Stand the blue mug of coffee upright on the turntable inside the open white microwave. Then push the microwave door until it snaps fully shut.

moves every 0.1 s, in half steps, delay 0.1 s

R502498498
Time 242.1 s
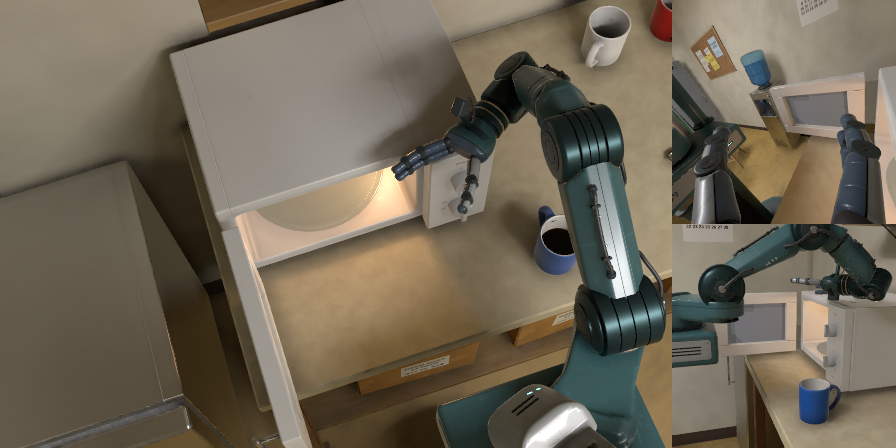C566 R511802397436507424428528563106t500437622i510562623m490562623e560766393

R498498496502504498500
R494496496506510494500
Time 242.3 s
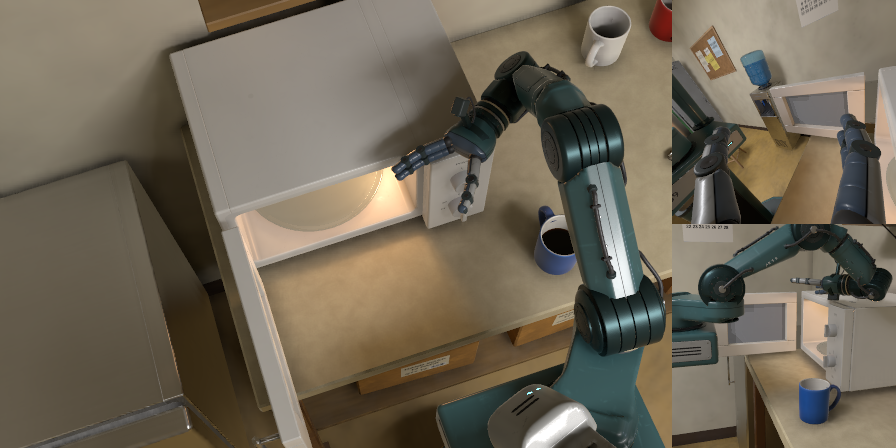C566 R511802397435508425429528564106t500437622i510562623m490562623e560766393

R488492494508516490500
R482490491510524486500
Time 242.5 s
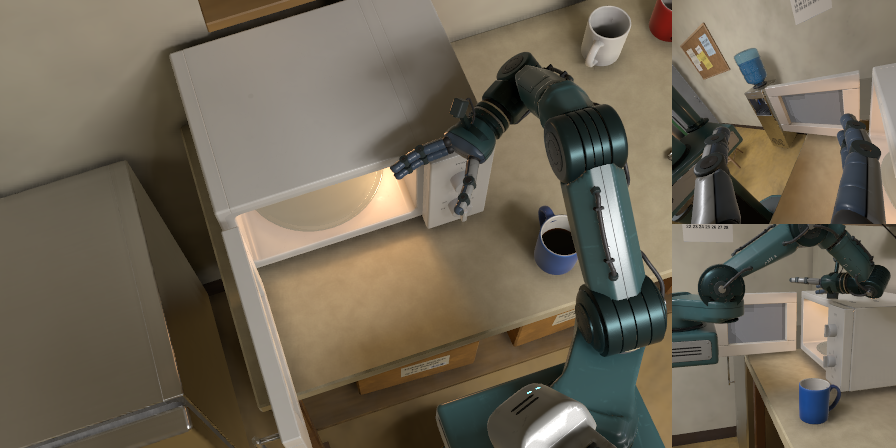C566 R510802397432511427432528568106t500437622i510562623m490562623e561764392

R480490491513528482500
R480492491513530482500
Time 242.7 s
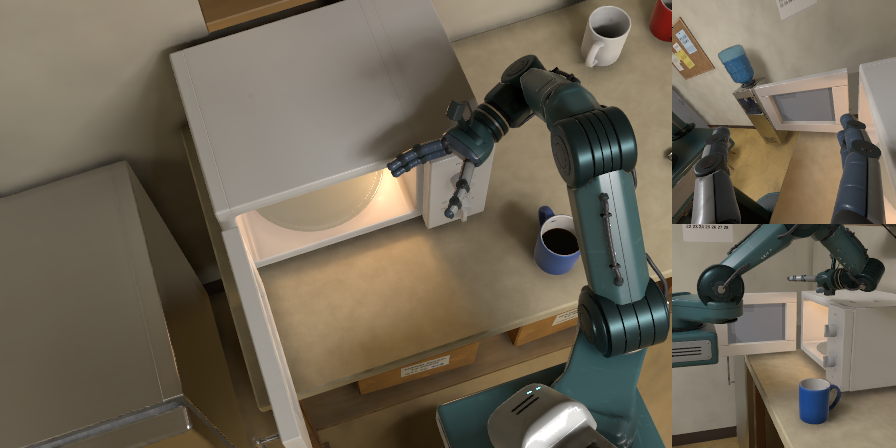C566 R507801396425520437444529577106t500437622i510562623m490562623e563757385

R480494493513530482500
R482496493511530482500
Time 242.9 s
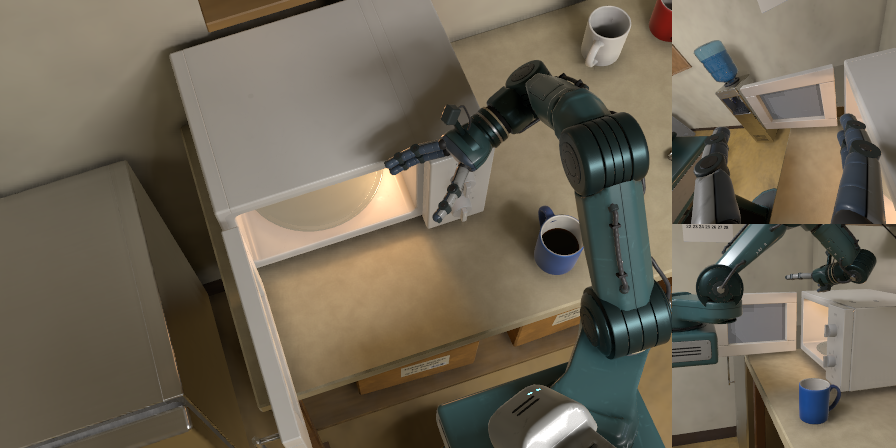C566 R504800395420528448455529585106t500436622i510562623m490562623e564752379

R480496491511532482500
R480498491511532482500
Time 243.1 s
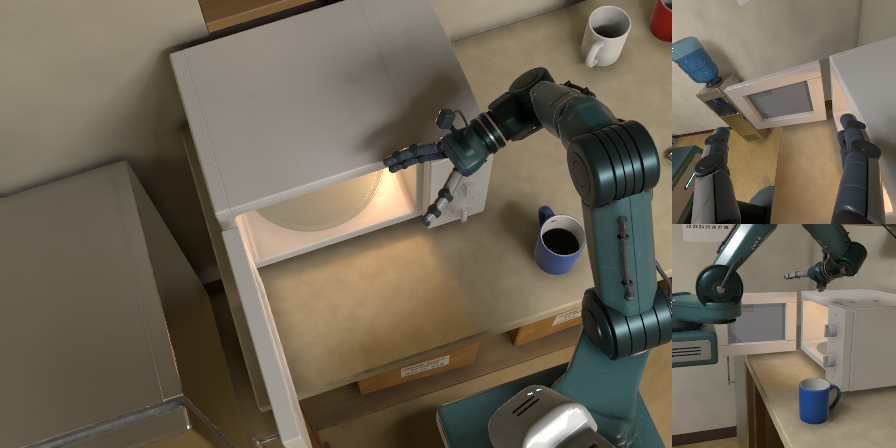C566 R502800395416536459468528590106t500436622i510562623m490562623e565747373

R482500491511532482500
R482502491509532482500
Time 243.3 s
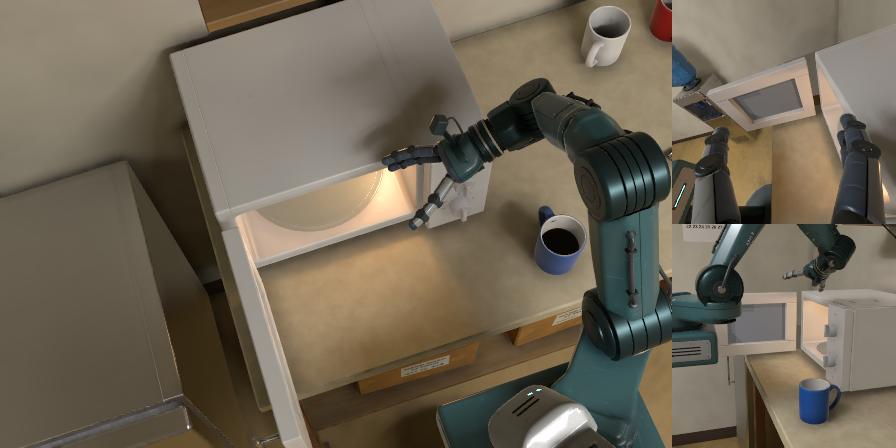C566 R500800395414543471481526595106t500436622i510562623m490562623e566744367

R482504493509532484500
R484504493509532484500
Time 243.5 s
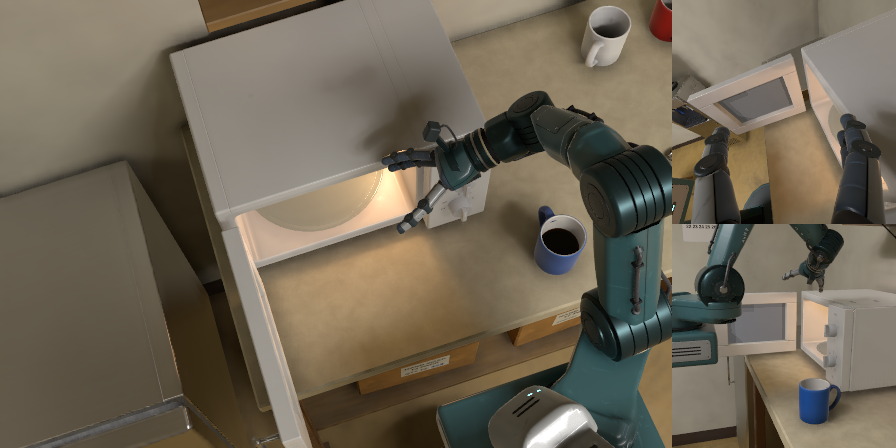C566 R498801394414549483494524597106t500436622i510562623m490562623e566741361

R486506494509534484500
R486508494506534486500
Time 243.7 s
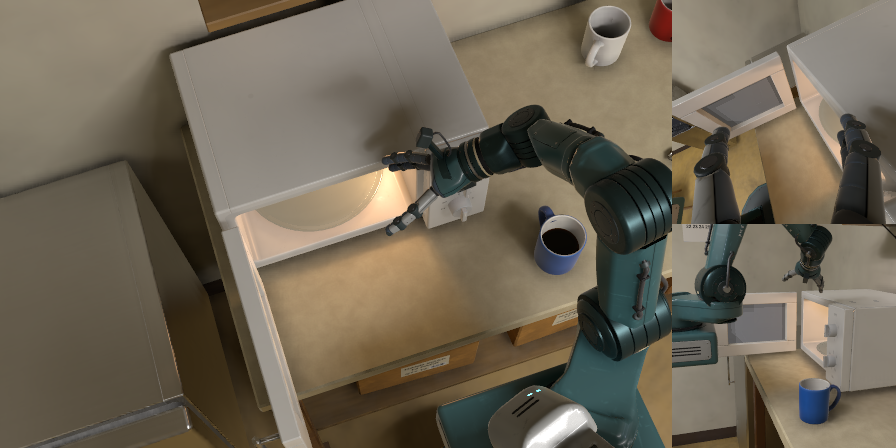C566 R496802394416554496508521597106t500436622i510562623m490562623e567739355

R486510494506534486500
R488510496506534486500
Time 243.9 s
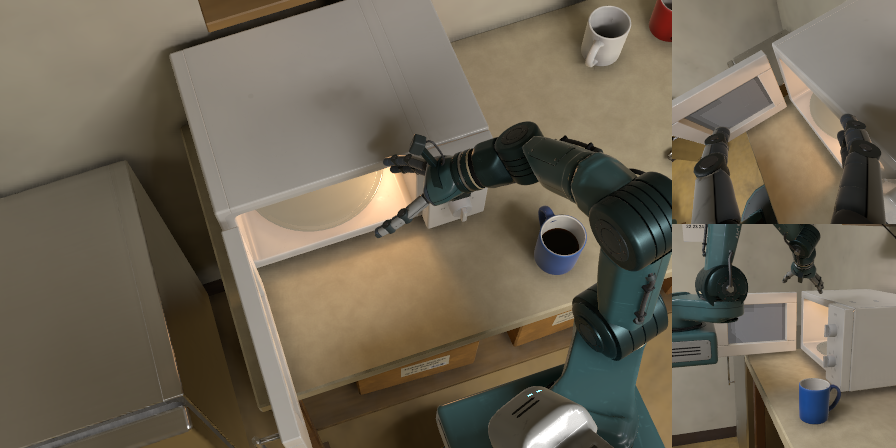C566 R494803394419558508522518596106t500436622i510562623m490562623e568738350

R490512496506536486500e511498474
R492514496504536486500e510500486
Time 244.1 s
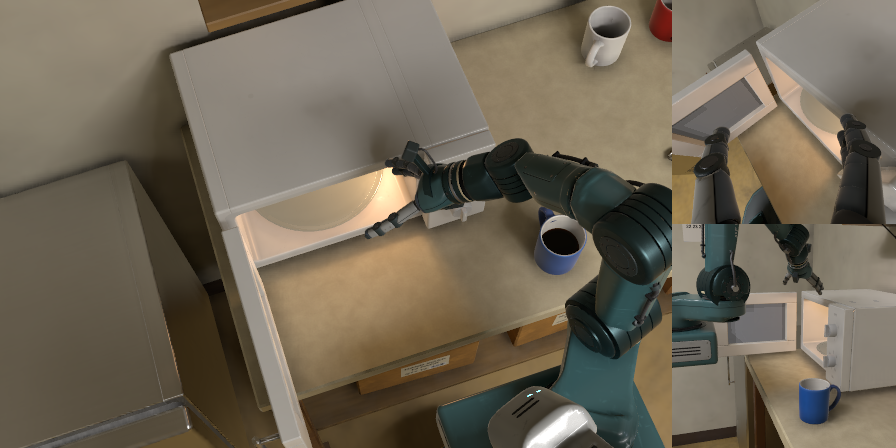C566 R493805394424562520536515592106t500436622i510562623m490562623e569738347

R496514496504536488500e504500494
R496514498506536490500e496500498
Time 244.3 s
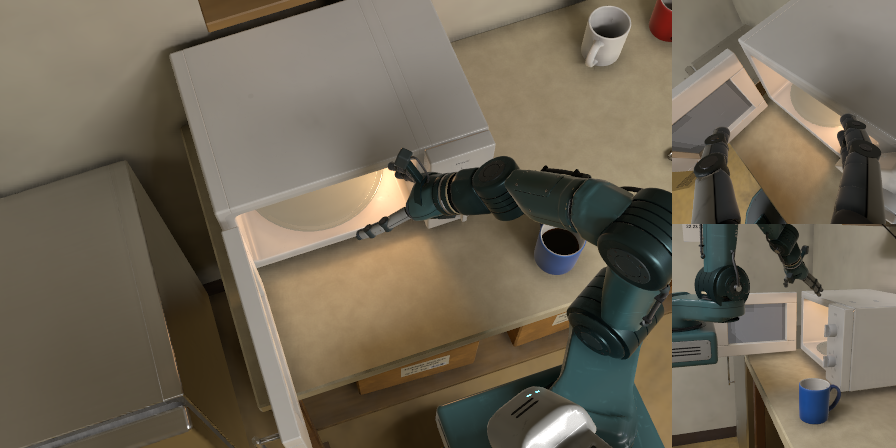C566 R492807394431565531549511587106t500436622i510562623m490562623e569738346

R498516498504536488500e490502504
R502520496502534486500
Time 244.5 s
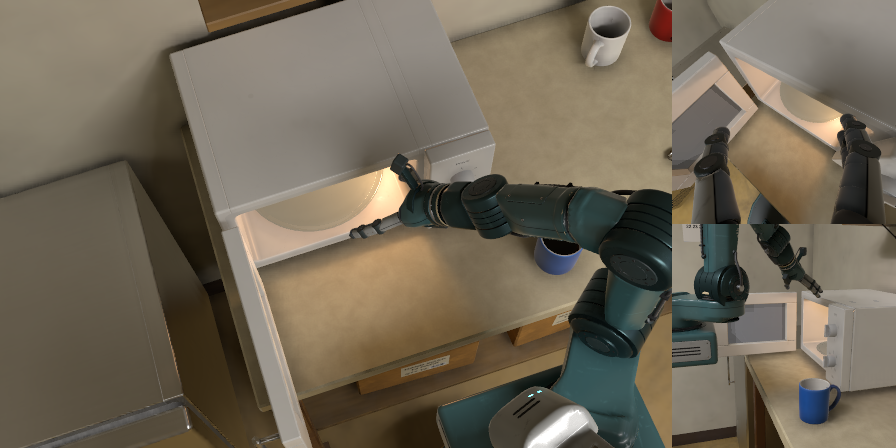C566 R492809394439568541561508579106t500436622i510562623m490562623e568738347

R504518496504536490500
R506520492506536490500
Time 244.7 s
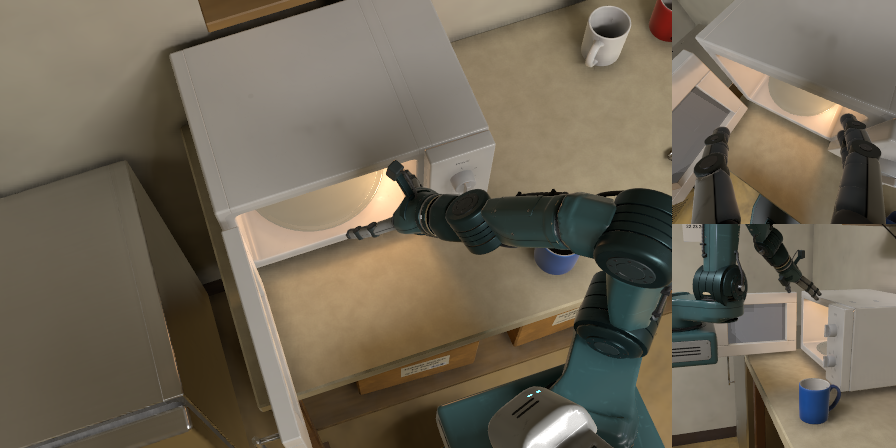C566 R492811393448569549571504570106t500436622i510562623m490562623e565738347

R510522492506536490500
R516526493506536492500
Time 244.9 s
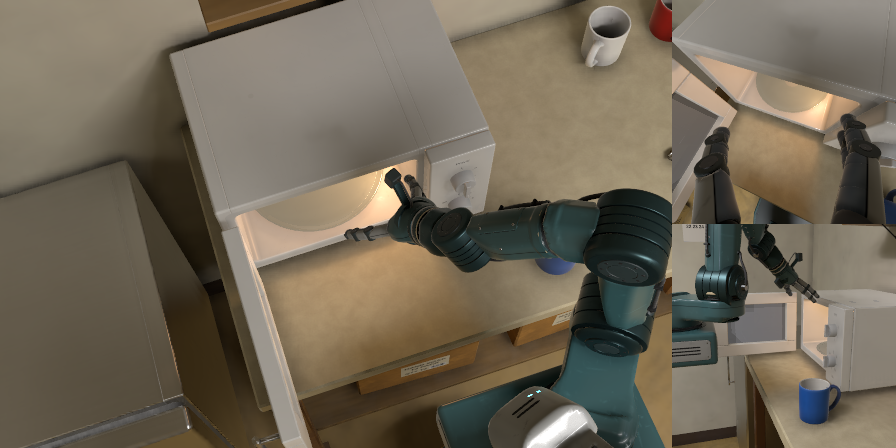C566 R493813393457570558580500560106t500436622i510562623m490562623e562739347

R520530493506536492500
R524532493508536494500
